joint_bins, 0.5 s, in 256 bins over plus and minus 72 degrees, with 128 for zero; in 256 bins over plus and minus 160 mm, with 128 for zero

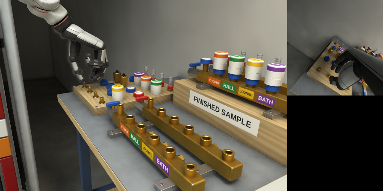R joints -18 -2 116 -41 42 38, 592 128 951, 0 0 -100, 98 -19 0, 21, tips 21 44 176, 34 86 178, 9 86 177, -14 57 93, -30 56 84. Torso joints 403. Base. Camera 153 -672 1202, 62 70 -34, 75 -66 2

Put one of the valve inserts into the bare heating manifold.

128 129 132 126 123 134 41 128 129 128 128 127 128 128 128 127 128 128 128 128 128 128 128 128 128 128
